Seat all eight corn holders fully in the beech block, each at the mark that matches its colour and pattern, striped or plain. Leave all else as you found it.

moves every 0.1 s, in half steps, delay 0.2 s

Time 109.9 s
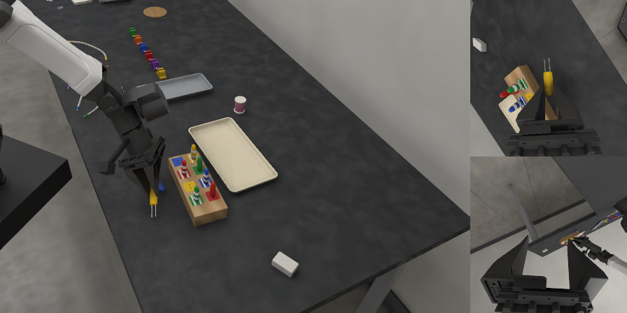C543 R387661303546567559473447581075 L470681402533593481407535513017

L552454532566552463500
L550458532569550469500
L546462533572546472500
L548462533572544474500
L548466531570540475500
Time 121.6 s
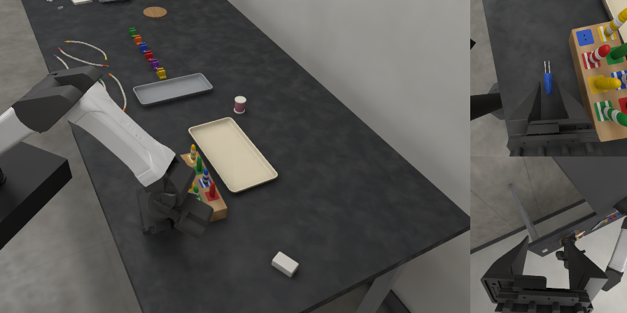C543 R387661303546567559473447581075 L469684413476577560596509528032

L496530501
L496528501503504503500
L498522500
L496516501
hold
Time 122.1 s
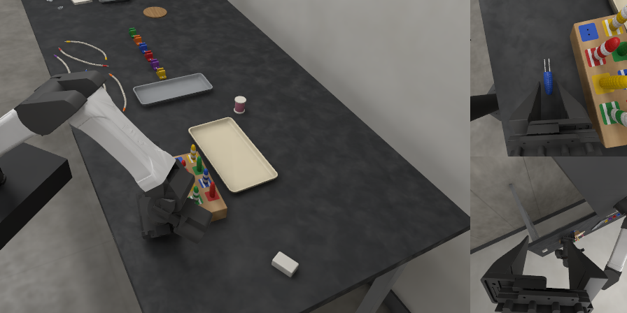C543 R387661303546567559473447581075 L468688412476576560596509527032

hold
L498510500
hold
L498510500503504503494
hold
L498508500503504503494
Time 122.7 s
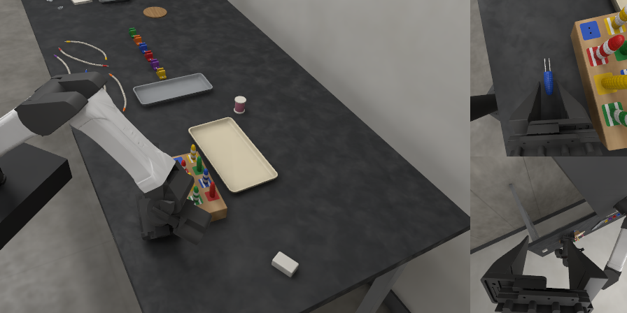C543 R387661303546567559473447581075 L468688412476576560596509527028

hold
L498510500501504504494
hold
L498510500502504502494
L498510498502502502500
